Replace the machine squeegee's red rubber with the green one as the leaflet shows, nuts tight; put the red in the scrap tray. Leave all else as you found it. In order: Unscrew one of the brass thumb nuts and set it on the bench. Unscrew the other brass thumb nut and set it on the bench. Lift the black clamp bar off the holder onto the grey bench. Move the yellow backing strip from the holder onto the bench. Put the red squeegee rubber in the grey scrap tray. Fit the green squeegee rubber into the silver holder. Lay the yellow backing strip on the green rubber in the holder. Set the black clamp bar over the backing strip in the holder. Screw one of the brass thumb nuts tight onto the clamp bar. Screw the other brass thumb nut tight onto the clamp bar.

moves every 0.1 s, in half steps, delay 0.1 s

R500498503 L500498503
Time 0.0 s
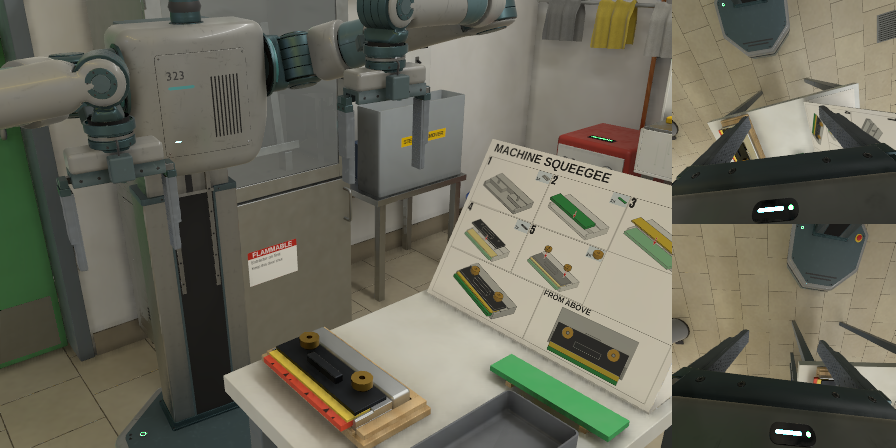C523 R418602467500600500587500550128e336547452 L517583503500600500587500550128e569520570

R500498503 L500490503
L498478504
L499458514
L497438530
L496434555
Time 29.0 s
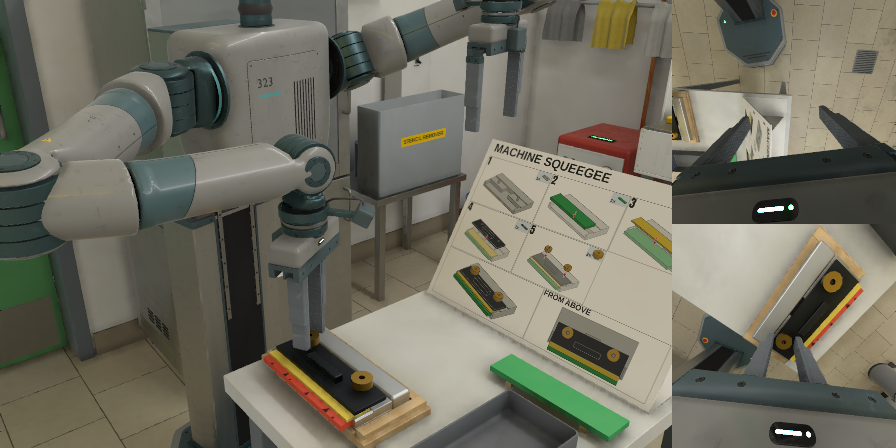C523 R486628449500600500433500425038e411557409 L569570536500600500566500575128e604514612

R499498501500644500500
R500498503500642500500
R500498503500642500500e503506500
R500498503500642500500
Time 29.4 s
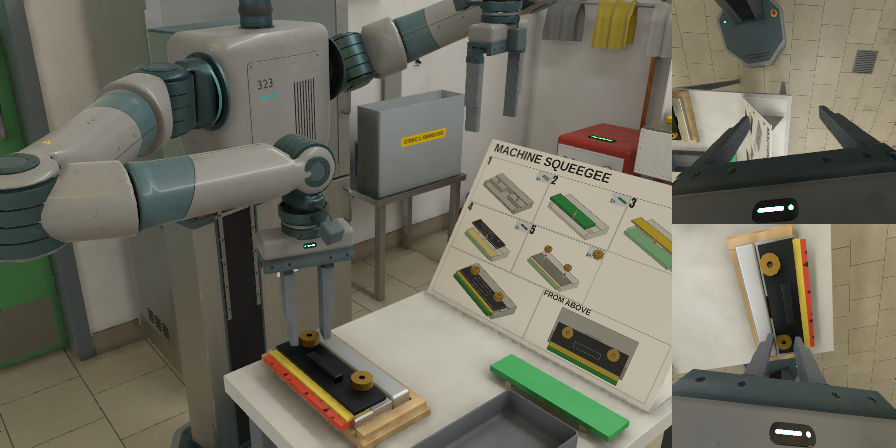C523 R486628449500600500401500487038e411558409 L569570536500600500566500575128e604515612

R499498501500642500500
R499500501500634500500e503500500
R499498501499598501500
R499498501499554501462
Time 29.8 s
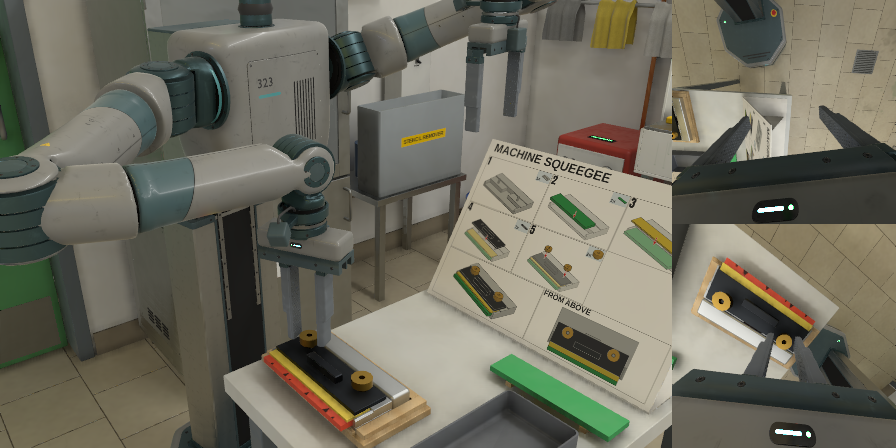C523 R486628449500600500419500558038e411558409 L569570536500600500566500575128e604514612

hold
R500498503500496500500
R499498501500454500500
R499498501500408500500
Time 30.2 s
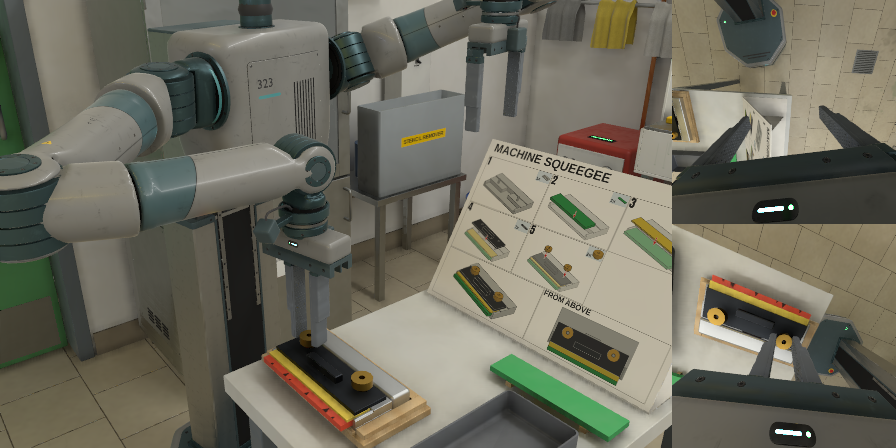C523 R486628449500600500417500555028e412558409 L569570536500600500566500575128e604514612

R499498501500374500500
R499498501500360500500e503496500
R499498501500358500500
R499498501500358500500
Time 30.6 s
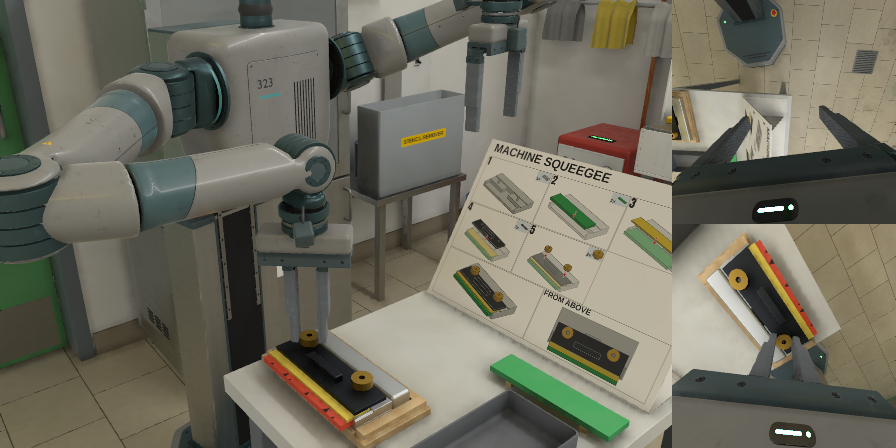C523 R486628449500600500400500491028e411557409 L569570536500600500566500575128e604514612

R499498501500356500500e503496500
R499498501500356500500
R499498501500356500500
R499498501500356500500e506490500
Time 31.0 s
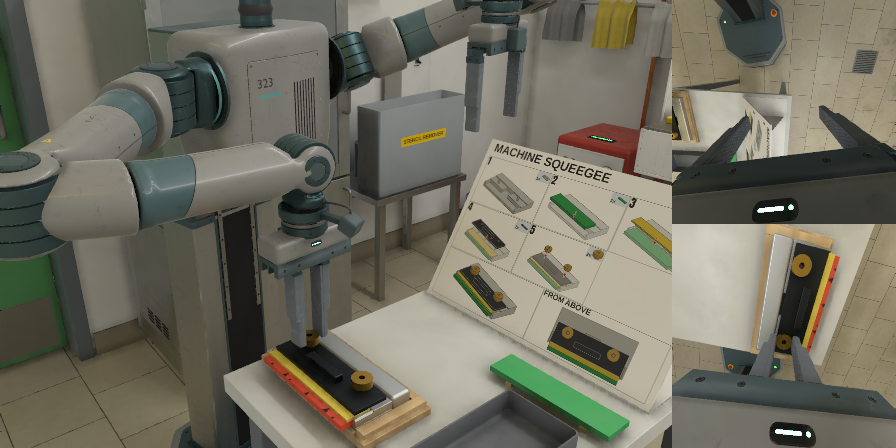C523 R486628449500600500439500421028e411557409 L569570536500600500566500575128e604514612

R499498501500356500500
R499498501500356500500
R499498501500356500500
R499498501500356500500e506494500
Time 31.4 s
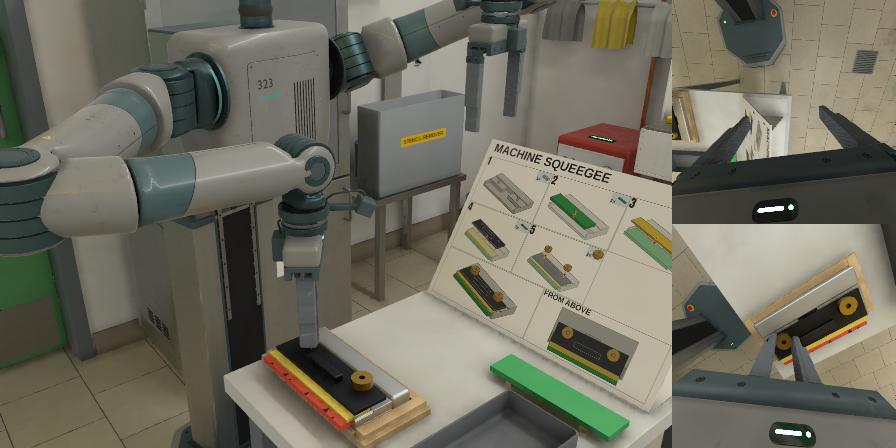C523 R486628449500600500516500401028e411556409 L569570536500600500566500575128e604515612

R499498501500356500500
R499498501499356501500
R499498501500356500500
R499498501500356500500e506496500
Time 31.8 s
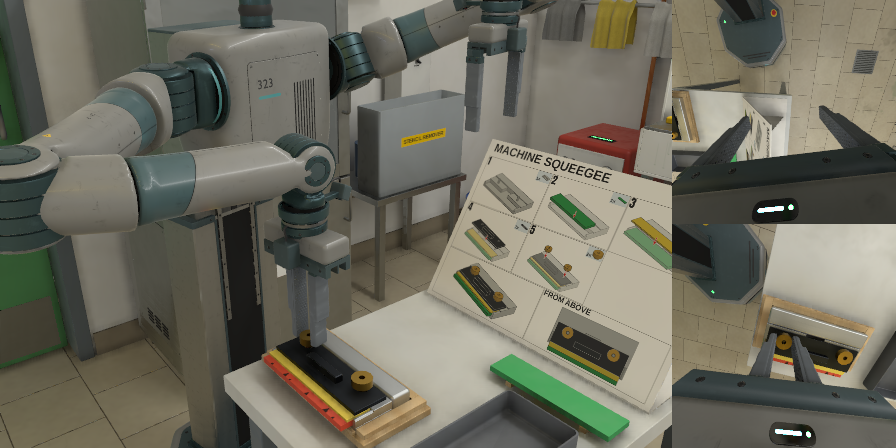C523 R486628449500600500583500445028e412555409 L569570536500600500566500575128e604515612

R499498501500356500500
R499498501500356500500
R499498501500356500500e501494499
R499498501500356500500
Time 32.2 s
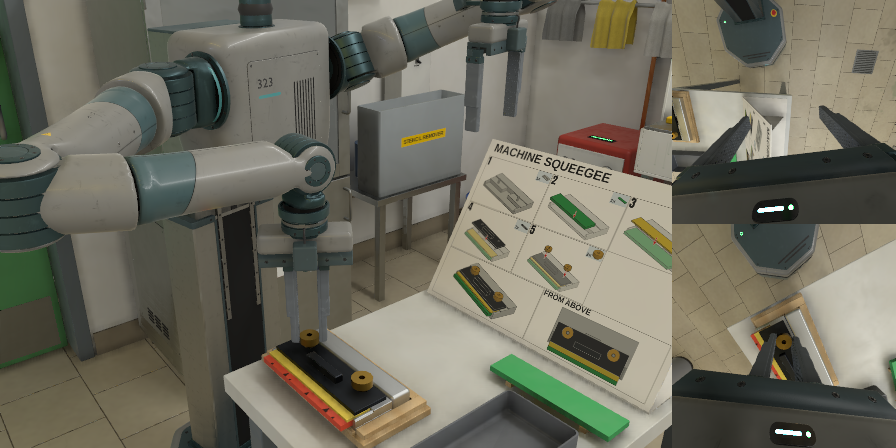C523 R486628449500600500597500523028e412555409 L569570536500600500566500575128e604514612

R499498501500356500500
R499498501500356500500e501494499
R499498501499356499500
R499498501499356499500
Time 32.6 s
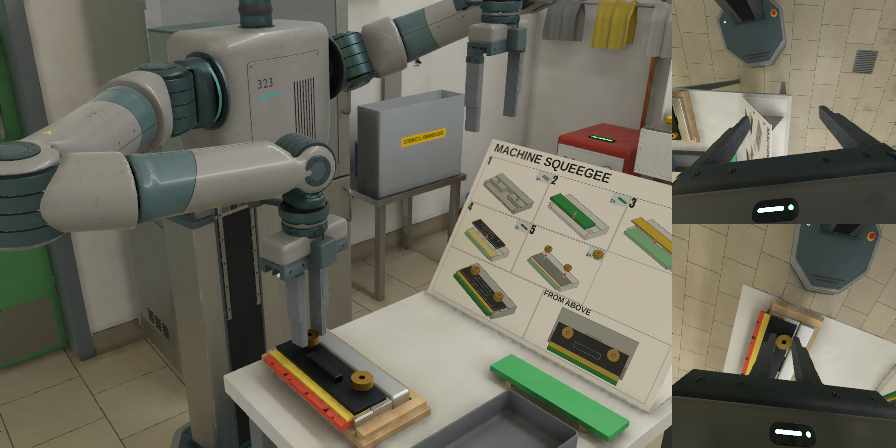C523 R486628449500600500549500587028e412553409 L569570536500600500566500575128e604514612

R499498501500356500500e501494499
R499498501500364500500
R499498501500402500500
R499498501500446500500
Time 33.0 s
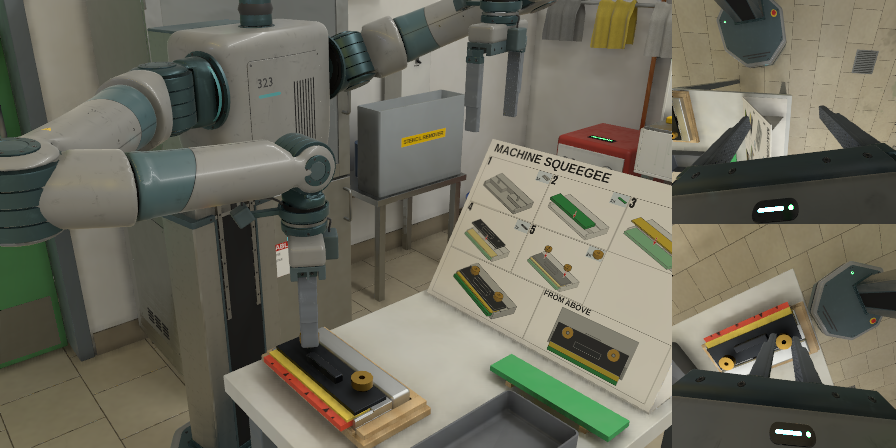C523 R486628449500600500472500596028e412553409 L569570536500600500566500575128e604514612

hold
R499498501500494500500
hold
hold
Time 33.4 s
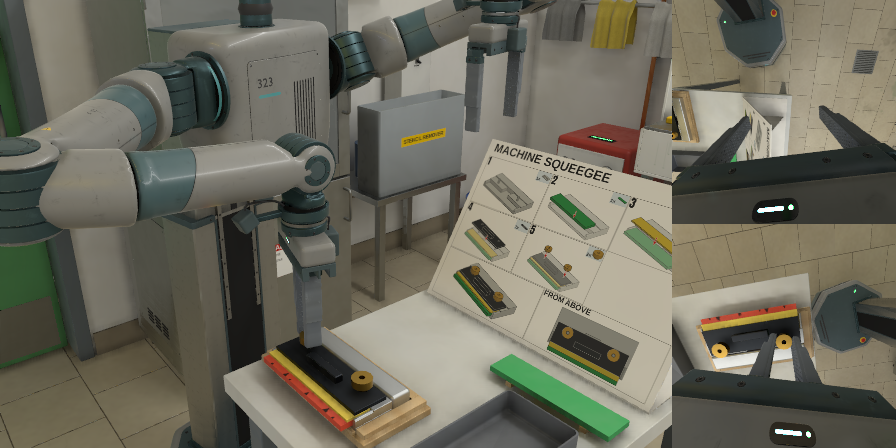C523 R486628449500600500467500594028e412553409 L569570536500600500566500575128e604514612

hold
R500500503500508500510
R500500503500522500500
R500502503500558500500
R499500501500596500500e503504500
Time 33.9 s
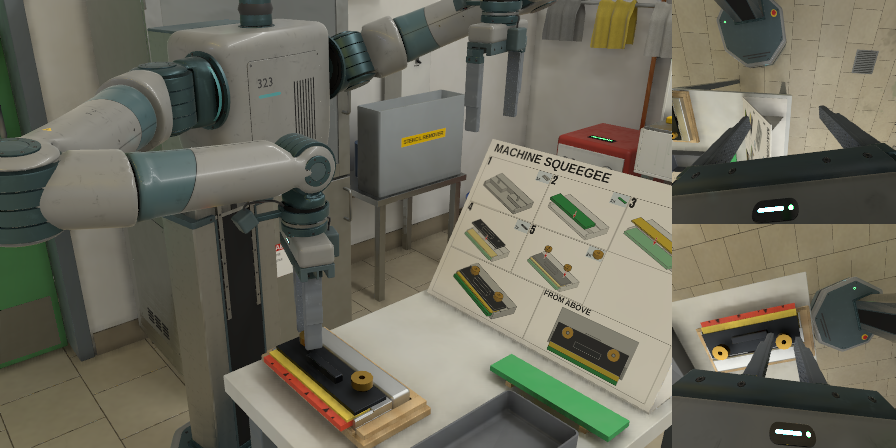C523 R486628449500600500485500599038e412553409 L569570536500600500566500575128e604514612

R499500501500626500500
R499498501500638500500
R499498501500642500500e503502500
R499498501500642500500
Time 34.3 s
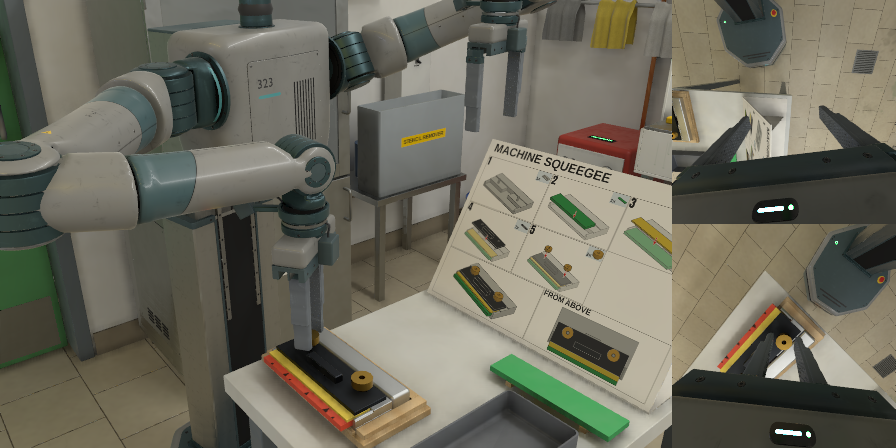C523 R486628449500600500550500587038e412554409 L569570536500600500566500575128e604514612

R499498501500642500500
R500498503500642500500e506502500
R500498503500642500500
R500498503500642500500
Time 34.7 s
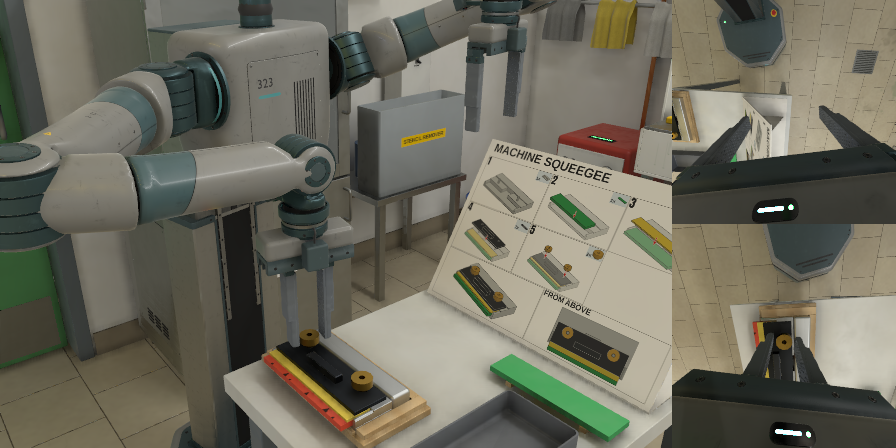C523 R486628449500600500597500523038e412554409 L569570536500600500566500575128e604514612

R499498501500642500500
R499498501500642500500e500506500
R499498501499642499500
R499498501499642499500e500502500
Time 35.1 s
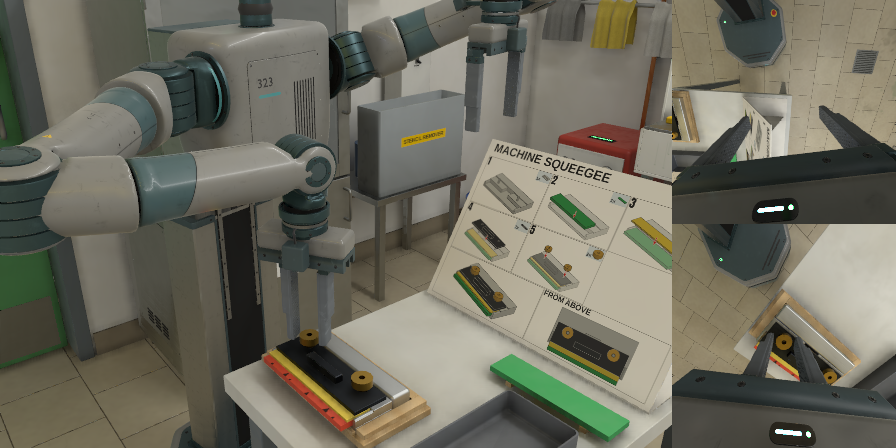C523 R486628449500600500584500446038e412555409 L569570536500600500566500575128e604514612

R499500501500644500500
R499498501500644500500
R499498501500642500500e506502500
R500498503500642500500
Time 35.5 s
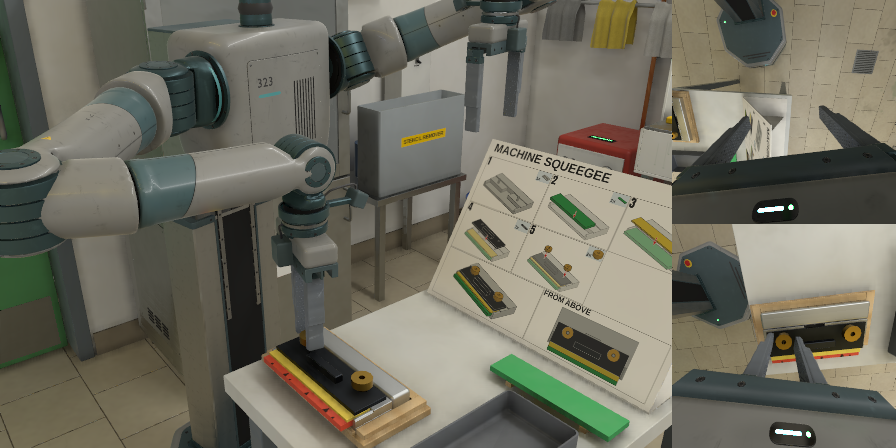C523 R486628449500600500518500402038e411556409 L569570536500600500566500575128e604514612

R500498503500642500500
R500498503500642500500
R499498501500642500500e500502500
R499498501499642499500
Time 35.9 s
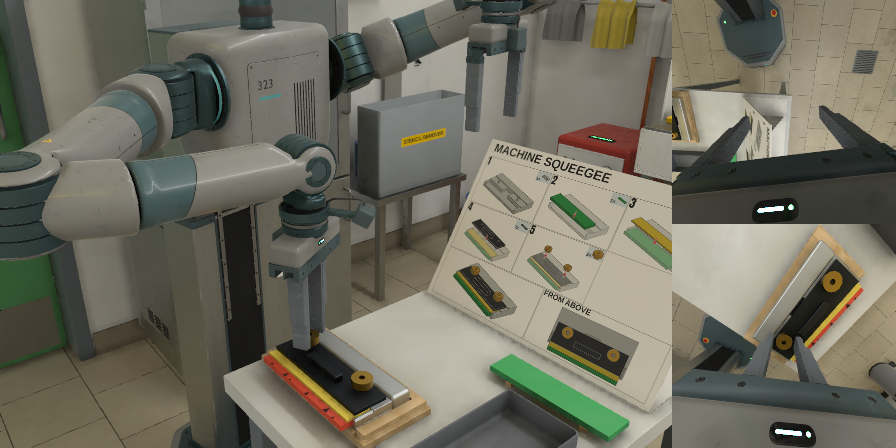C523 R486628449500600500441500419038e411557409 L569570536500600500566500575128e604515612

R499498501499642499500
R499500501500642500500
R499500501500642500500e503506500
R499498501500642500500
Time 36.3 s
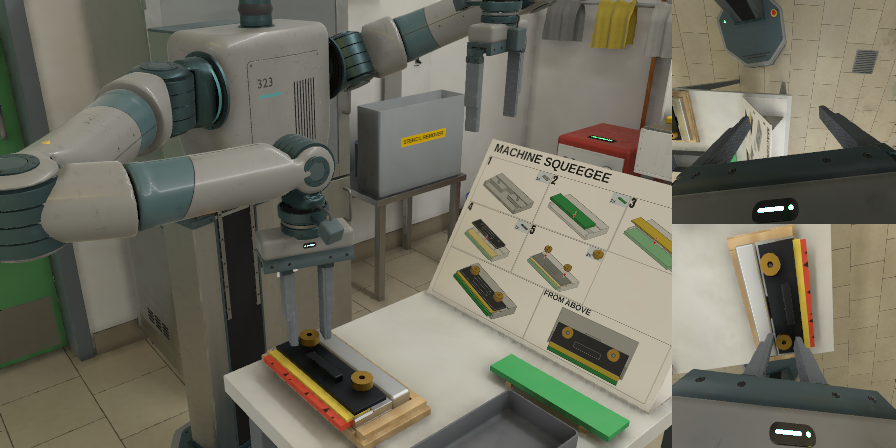C523 R486628449500600500401500487038e411558410 L569570536500600500566500575128e604514612

R500498503500642500500
R500498503500636500500e501502499
R498498504500598500500
R499498501500554500461
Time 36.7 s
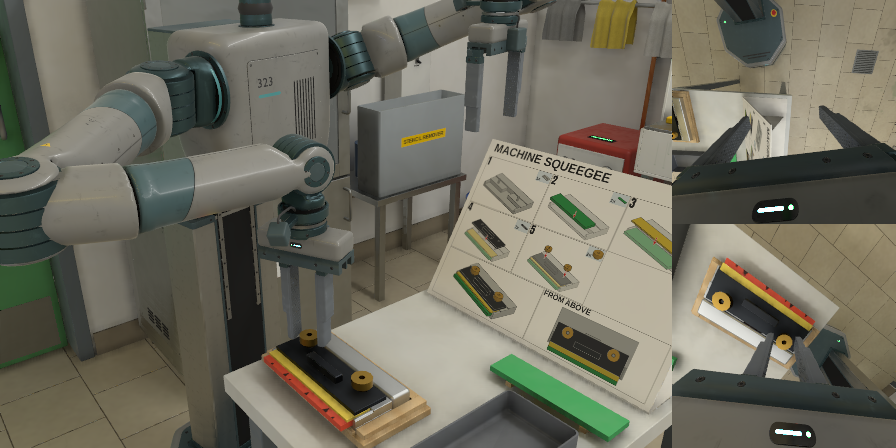C523 R486628449500600500419500559038e411558410 L569570536500600500566500575128e604514612

hold
R499498501500496500500
R499498501500454500500
R499498501500410500500
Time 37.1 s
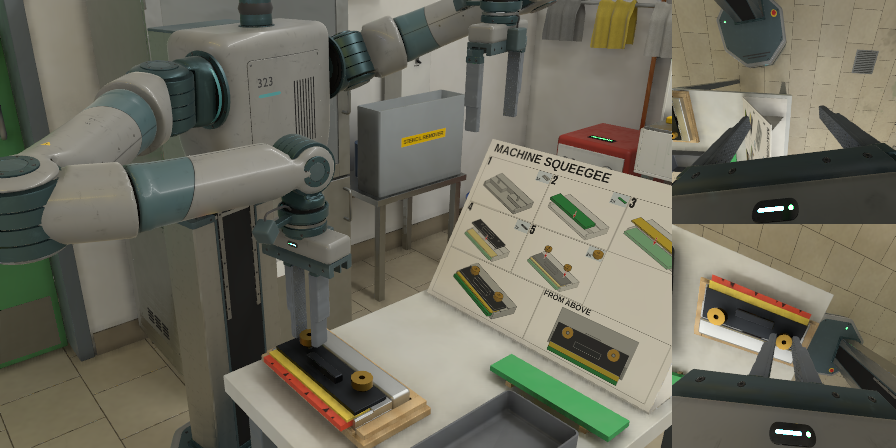C523 R486628449500600500420500560029e411558410 L569570536500600500566500575128e604514612

R499498501500376500500
R499498501500362500500e506496500
R499498501500360500500
R499498501500358500500
